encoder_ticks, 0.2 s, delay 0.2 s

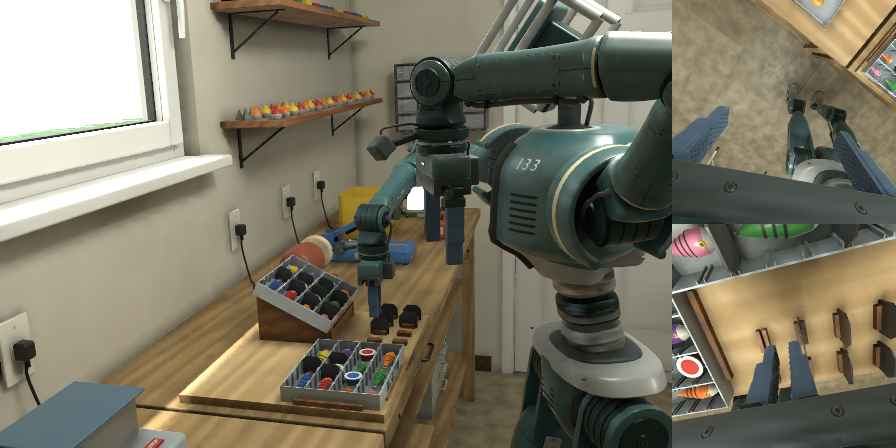R joints 94 73 -117 127 -103 71 -103, 334 -294 83, 0 1 -100, -35 -93 -1, 12. L joints -6 127 31 122 -47 87 -137, 314 274 375, 0 0 -100, 0 -100 0, 110. Torso joints 497. Base. Camera 517 1134 603, -7 -97 -22, -100 8 -5
3119,2873,721,3492,876,2854,876,12,1985,3494,2396,3441,1512,3039,495,110,497,0,0,2048

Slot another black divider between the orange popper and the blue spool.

3115,2921,715,3498,871,2856,841,12,1986,3494,2397,3442,1512,3039,495,110,497,0,0,2048
